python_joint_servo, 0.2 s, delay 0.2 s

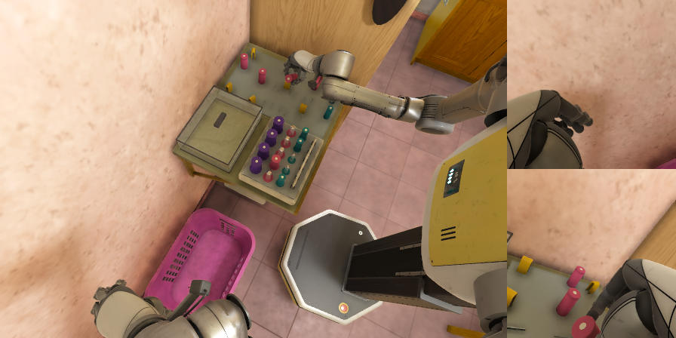R joints -9 24 -3 110 -8 -59 48, 521 -465 133, 23 -5 -97, 83 -51 23, 14, tips 15 28 134, 16 68 135, 7 49 68, -12 46 60. L joints 24 50 -11 129 41 -98 41, 579 344 380, 0 0 -100, -100 0 0, 104, tips 9 10 133, 25 -112 135, 6 -113 135, -11 -113 131. Torso joints 910. Base. Camera 426 245 950, 10 -36 -93, -93 -35 3
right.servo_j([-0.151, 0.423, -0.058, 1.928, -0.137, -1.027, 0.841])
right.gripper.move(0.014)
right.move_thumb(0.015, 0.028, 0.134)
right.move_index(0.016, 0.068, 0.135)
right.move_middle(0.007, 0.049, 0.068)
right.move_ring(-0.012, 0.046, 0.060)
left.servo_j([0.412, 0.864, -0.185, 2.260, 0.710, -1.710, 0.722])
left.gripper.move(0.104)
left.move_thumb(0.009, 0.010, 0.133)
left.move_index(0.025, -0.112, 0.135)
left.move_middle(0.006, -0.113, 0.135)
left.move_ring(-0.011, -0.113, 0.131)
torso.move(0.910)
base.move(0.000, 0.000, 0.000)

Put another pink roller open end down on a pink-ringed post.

right.servo_j([-0.239, 0.224, -0.046, 2.085, -0.252, -1.006, 1.019])
right.gripper.move(0.000)
right.move_thumb(0.016, 0.043, 0.130)
right.move_index(0.018, 0.053, 0.131)
right.move_middle(0.007, 0.048, 0.068)
left.servo_j([0.413, 0.864, -0.185, 2.259, 0.709, -1.710, 0.722])
